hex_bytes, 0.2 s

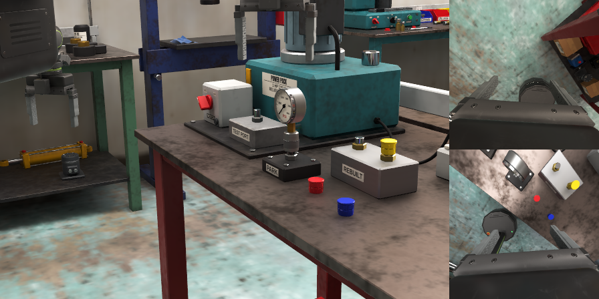R 84 139 1105, 0 100 0, 94 0 -33, 110. L -445 352 1566, 0 100 0, 95 0 -32, 110. Camera 405, -1 27 96, 100 3 0

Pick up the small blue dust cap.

7BC8358037FF7FD869000800800800800800800000
